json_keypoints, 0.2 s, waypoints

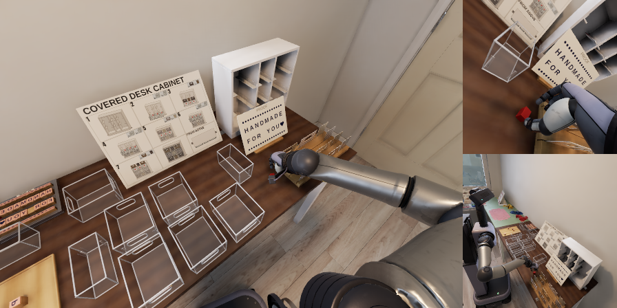R 451 -311 50, 4 -1 -100, 100 -8 4, 20, tips 13 17 104, 13 62 105, 6 37 62, -8 34 55. Base. Head -20 49. Camera 123 -29 611, 62 -22 -76, -34 -94 0
{"arm": {"points": [447.3, -309.6, 170.1, 431.6, -308.9, 49.5, 471.4, -312.3, 50.9], "thumb": [12.6, 16.6, 104.3], "index": [12.8, 62.0, 105.1], "middle": [5.7, 36.6, 62.4], "ring": [-8.3, 33.8, 55.4]}, "base": [0.0, 0.0, 0.000], "head": [-0.349, 0.856]}

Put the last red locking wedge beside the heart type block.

{"arm": {"points": [447.2, -309.5, 167.2, 431.5, -308.8, 46.5, 471.4, -312.2, 48.0], "thumb": [12.6, 16.9, 104.3], "index": [12.8, 61.6, 105.9], "middle": [5.6, 37.0, 62.2], "ring": [-8.2, 33.8, 55.5]}, "base": [-0.1, 0.0, 0.000], "head": [-0.346, 0.855]}
